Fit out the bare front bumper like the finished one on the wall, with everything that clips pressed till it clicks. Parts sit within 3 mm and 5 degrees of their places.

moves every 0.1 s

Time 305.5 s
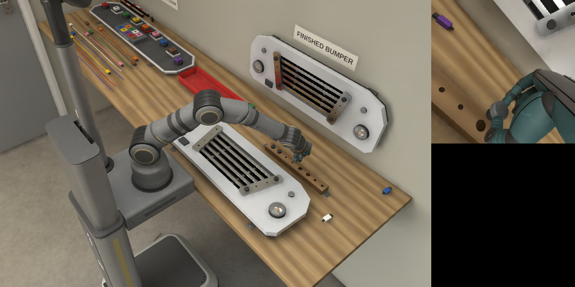C545 R578772504500600500579500562009t515524590i515554591m505537556e491687477

R446482556500505500500t500505498i501494497
R439492562500506500500t500506498i501492497m500500498
R437498564500506501500t500508497i501491496m500501498
R437499564500506501500t501509496i502490495
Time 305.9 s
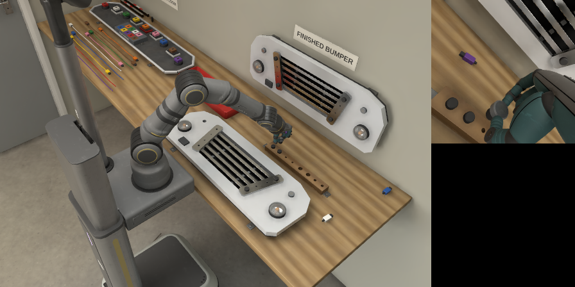C545 R560767524501600500583500556009t515524590i515554591m505537554e479676486

R437500564500506501500t501510496i502489495
R437500564500506500500t501511495i502488494
R437500564500507500500t501509496i502490495
R437499565500506500500t500505498i501494497m500500499e447500545
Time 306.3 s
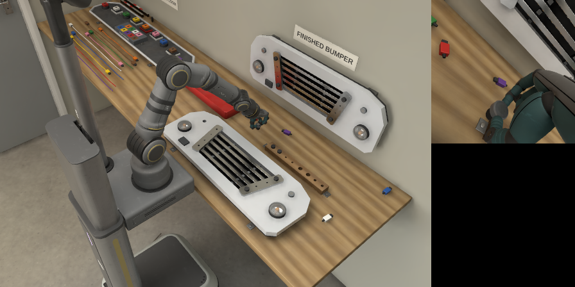C545 R539768544500600500586500550009t515524590i515554591m505538553e464672500

R437499566500506500500t500504498i501495498e443506544
R438498565500506500500
R440498562500506500500
R444498558501506500500
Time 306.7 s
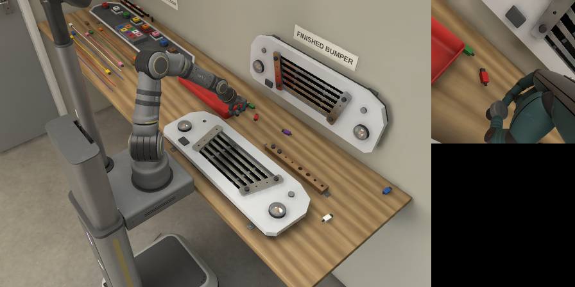C545 R519768565500600499590501544009t515524590i515554591m505538552e446675514

R455498547
R467499534501503500500
R481499519500502500500i501494497
R491500509i501495498
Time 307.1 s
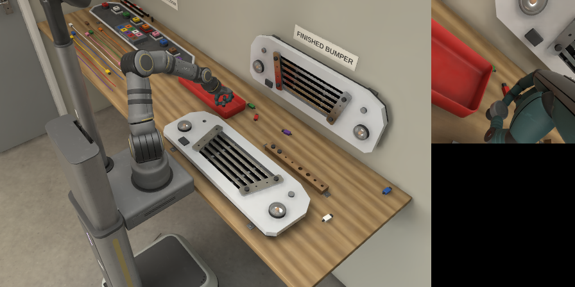C545 R507767578500600500591500540009t515524590i515554591m505538552e435679520

hold
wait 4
R501500499
hold
hold
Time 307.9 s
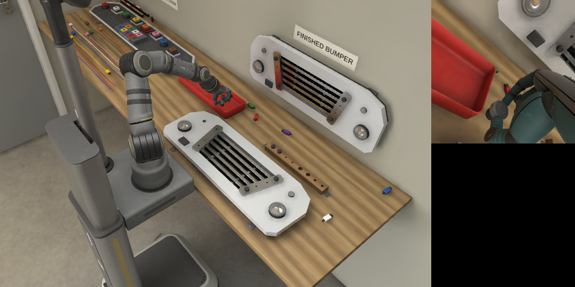C545 R506767579500600500592500540009t515524590i515554591m505538552e434680521

R501500499 B496500500
B484500500
R500499498 B468501500
B455501500
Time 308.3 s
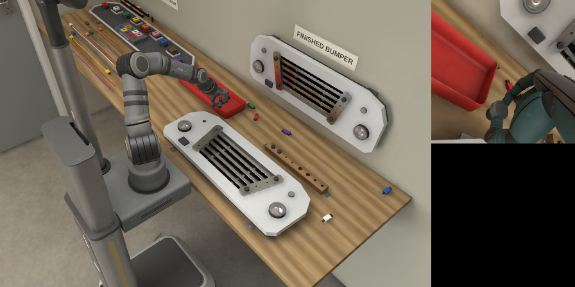C545 R502768576499600500592501540009t515524590i515554591m505538552e429680517

B450501501
B455501501
B467501500
B483501500
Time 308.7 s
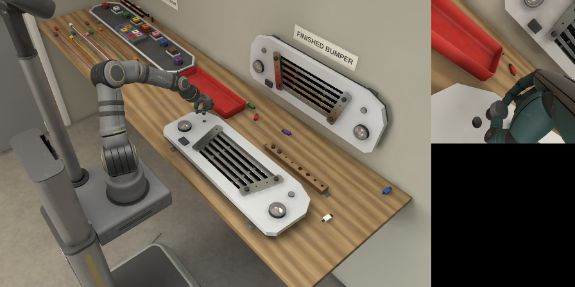C545 R485767564500600500592500540009t515524590i515554591m505538552e414680506

hold
hold
hold
hold
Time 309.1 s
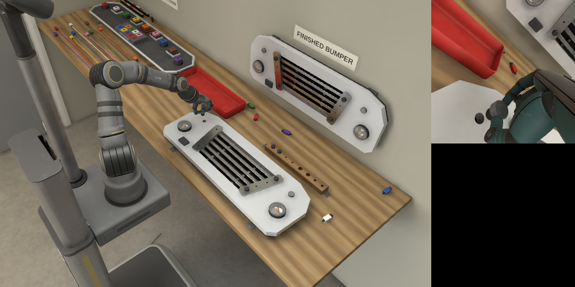C545 R485768564500600500592500540009t515524590i515554591m505538552e413680505

hold
hold
R505507500
R508513500
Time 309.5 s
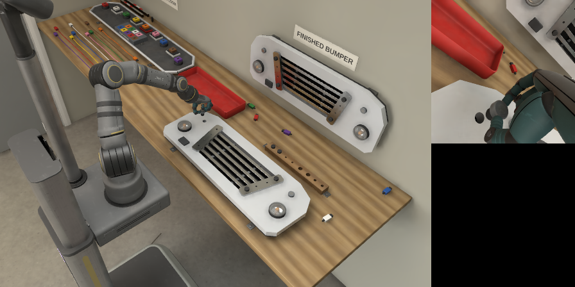C545 R485768564500600500592500540009t515524590i515554591m505538552e413680505

R508513500
hold
hold
hold
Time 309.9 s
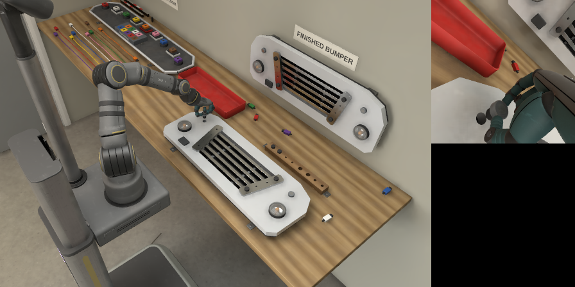C545 R487771564500600500592500540009t515524590i515554591m505538552e415681507

hold
R501501499
R501503499
R501505499
R501506499
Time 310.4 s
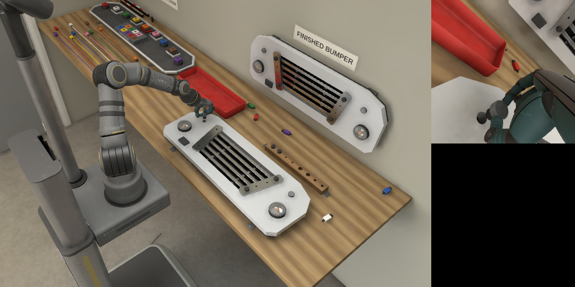C545 R487772564500600500592500540009t515524590i515554591m505538552e415682508

R500506500
R500506500
R500506500
R501506499
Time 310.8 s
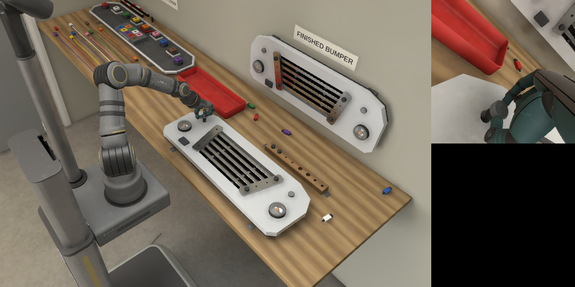C545 R487774564500600500592500540009t515524590i515554591m505538552e415683509

R501506499
R501506499
R501505499
R501504499
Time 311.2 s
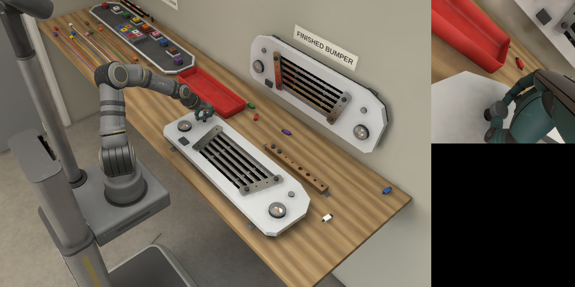C545 R487776564500600500592500540009t515524590i515554591m505538552e416684509

R501504499
R501504500
R500505500
R500506499
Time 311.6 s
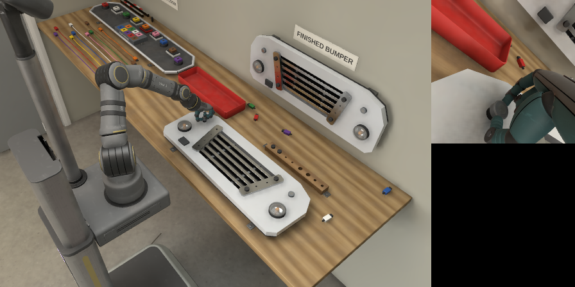C545 R487778564500600500592500540009t515524590i515554591m505538552e416684510

R501506499
R501506499
R501505499
hold
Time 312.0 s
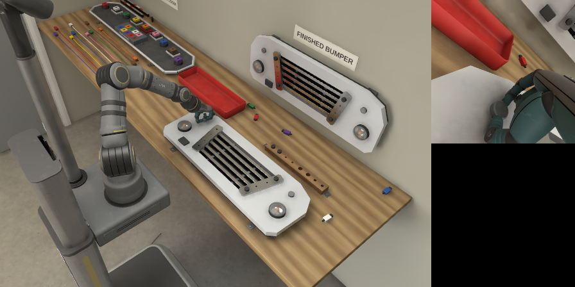C545 R487780564500600500592500540009t515524590i515554591m505538552e416685511

hold
hold
Rt500502500i500497499
Rt500500501i500499500
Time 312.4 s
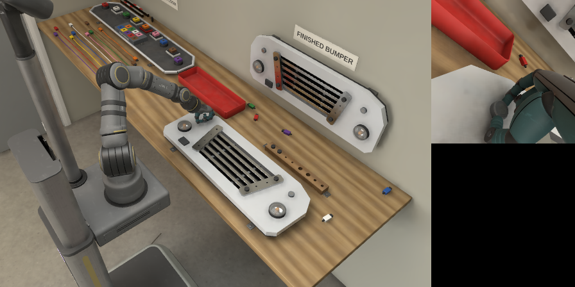C545 R487780564500600500592500540010t515524590i515554591m505538552e416685511

Rt500499500i500501500
R501499500t500498500i500502500
R501494500t500497500i500503500
R502489500t500497500i500503500
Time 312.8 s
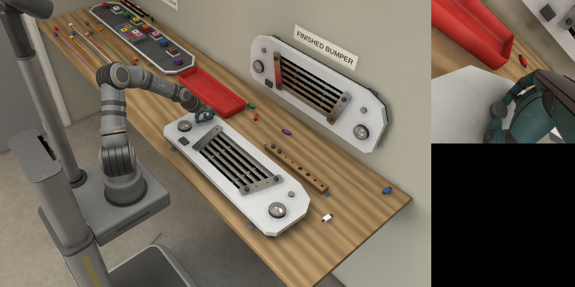C545 R487779564500600500592500540014t515521591i515557592m505538552e416685511

R505488503i500503500m500500501
R509491506t499499500m500499505
R512495508i499501500
R512499508m500500505
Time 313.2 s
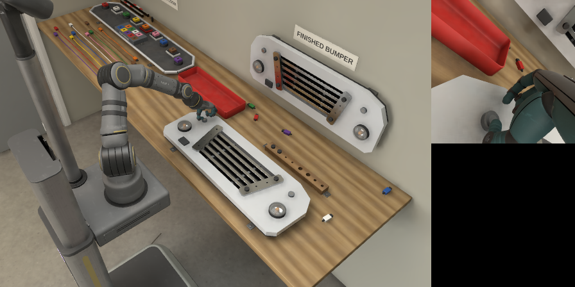C545 R490776566500600500592500540016t514520591i514559592m505537556e417685511

R509502505m500500505
R505505502m500500505
R503505501
R501506500
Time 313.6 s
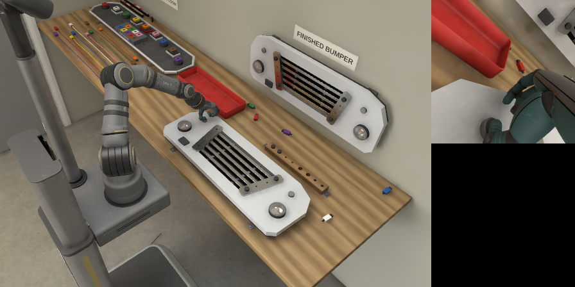C545 R491778567500600500592500540016t514520590i514559592m505537561e419686512

R501506499m500500501
R501508499
R501509499
R501511499
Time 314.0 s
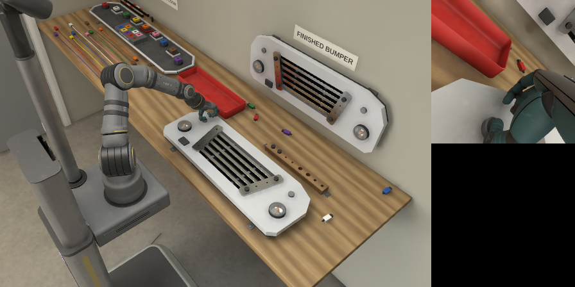C545 R491778567500600500592500540014t514521589i514559592m505537562e420686512

R501512499
R502514499t501498503
hold
Rt501497504
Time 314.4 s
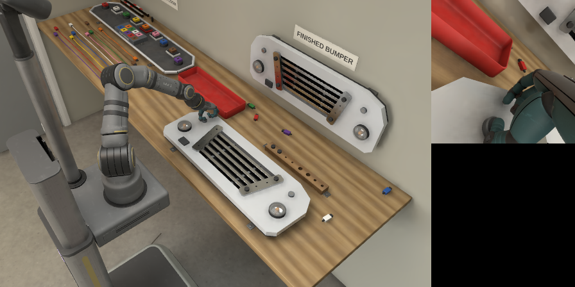C545 R491779567499600500592501540014t514521588i514559592m505537562e420687513

Rt501497505
Rt501496506
hold
Rt501496506
R502507499
R502498499t501496506
R506483497t501496506
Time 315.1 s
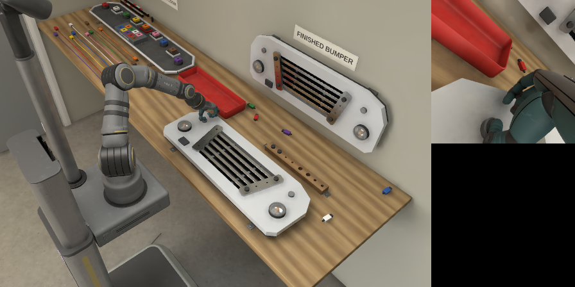C545 R491778567499600500592501540015t514520590i514559592m505537562e420686512

R513467492500499499500t501496505
R527461483501497499500t500498502
R546471472501494500500t499502497
R562486463500493500500t499503496
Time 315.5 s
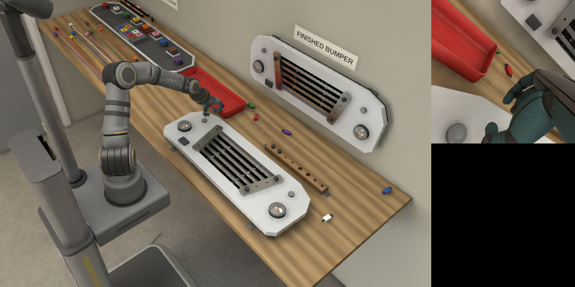C545 R498768563500600500590500543019t515517594i514559592m505537562e425681506

R570495459500492500500
R572497458500492499500
R573498458501491499500
R573498457501492500500
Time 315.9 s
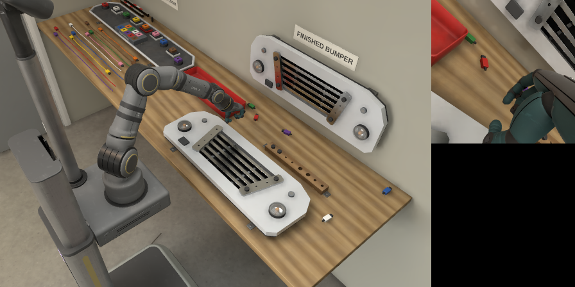C545 R521767550500600499586501551016t514519591i514559592m505537562e444679497

R574499456501492500500
R571498457501492500500
R566499460501493499500
R556499465501494499500
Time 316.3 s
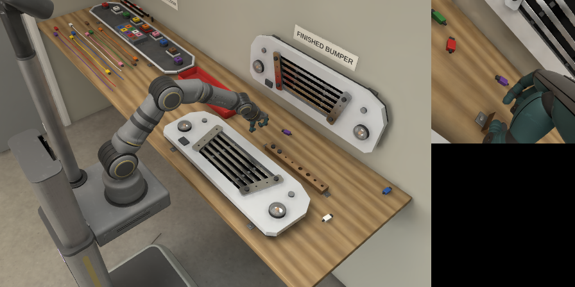C545 R544767536500600500581501559016t514519591i514559592m505537562e462685486

R543500473500495499500
R528500482
R515500491500498500500
hold
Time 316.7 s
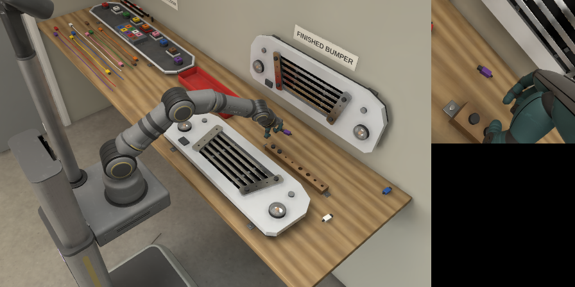C545 R555767529500600500578500562016t514519591i514559592m505537562e470691482

hold
hold
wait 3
R499499501
hold
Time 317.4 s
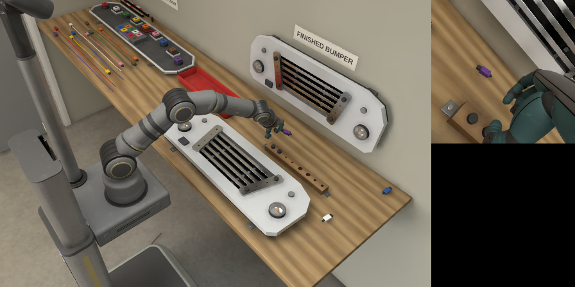C545 R555767529500600500578500563016t514519591i514559592m505537562e470691482

hold
R500500500
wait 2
R502512501
R504525503
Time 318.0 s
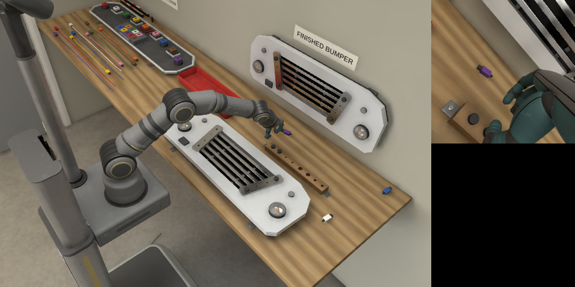C545 R555768529500600500578500563016t514519591i514559592m505537562e470691482

R506540505
R506548505
R505546504
R502538501
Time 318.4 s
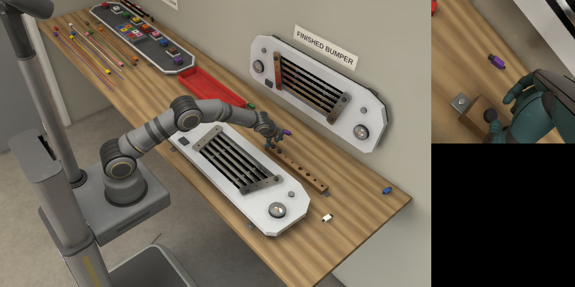C545 R557783531500600500578500563016t514519591i514559592m505537562e475699483

R501523500
R500512500
hold
hold
hold
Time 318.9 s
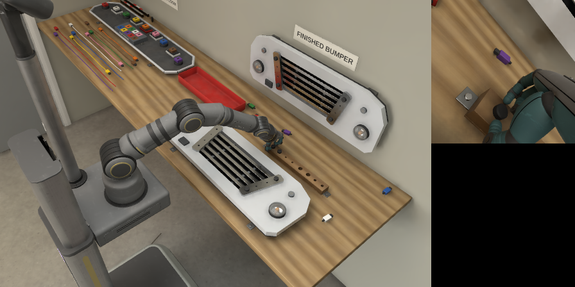C545 R557787531500600500578500563016t514519591i514559591m505537562e477703483

Rt501504500i501496501
hold
Ri500496501
Rt500503500i500495500
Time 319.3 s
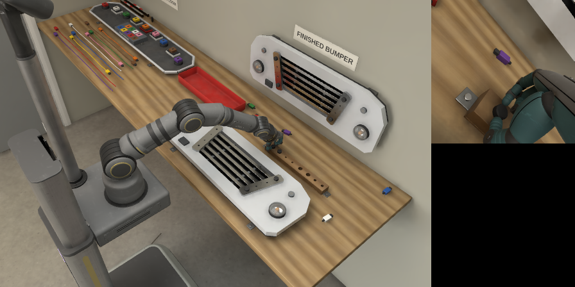C545 R558787531500600500578500563011t515522591i515555591m505537562e477703483

hold
Rt500503500i500496501
Rt500503500i500496501
Rt500501499i500498499
Rt500504497i501495497m500500498
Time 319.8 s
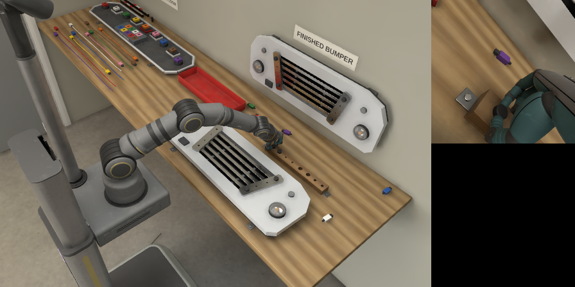C545 R558787531500600500578500563007t514524590i515552591m505537562e477703483

R499502499t501507496i502492495m500500497
R499495499i501493497
R499483500t501508497i502492497m500500497
R497464501i501491497m500500497
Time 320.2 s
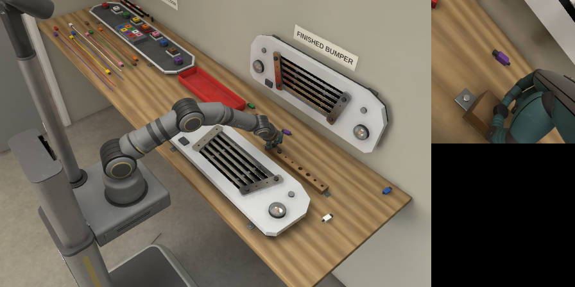C545 R557785531500600500578500563006t515525590i516552591m505537559e476702483

R493445502500501500500
R478442506500503500500m500500497
R455453513500506500500
R434471521500509500500
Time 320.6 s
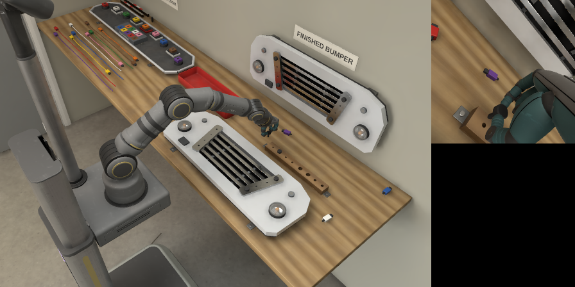C545 R549768534501600500580500560006t515525590i515551591m505537555e468690484

R420485524500511501500m500500498
R415494525500511501500
R413498525500511501500
R415500525500511500500
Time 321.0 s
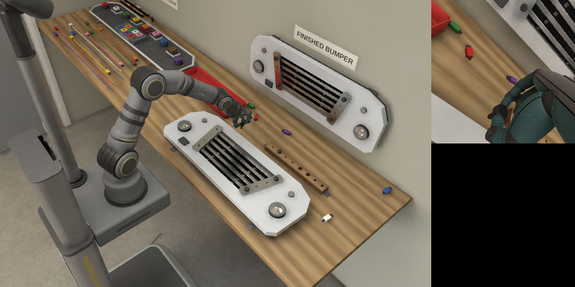C545 R521766542500600500587500549006t515525590i515551591m505537554e447677491

R420500524500511500500i502491495m500501499
R435503520500509500500
R456509513500506500500
R476512507
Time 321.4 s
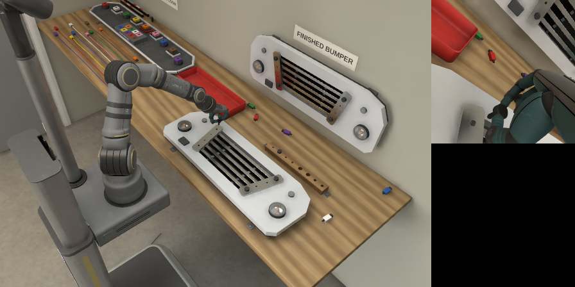C545 R501767549500600501591499541006t515525590i515551591m505538553e428674498

R490510503
hold
hold
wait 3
R501502500
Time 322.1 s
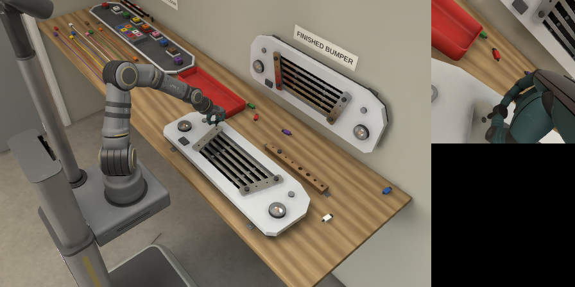C545 R499769549500600500591500541006t515525590i515551591m505538553e425675500

R501504499
R501506499
R502506499
R502506499
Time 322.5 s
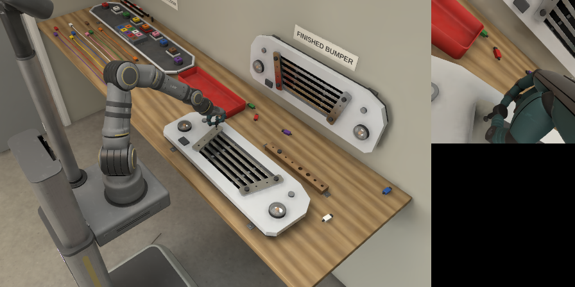C545 R500771549500600500591500540006t515525590i515551591m505538553e426676501

R501506499
R501506499
R501506499
R501505500
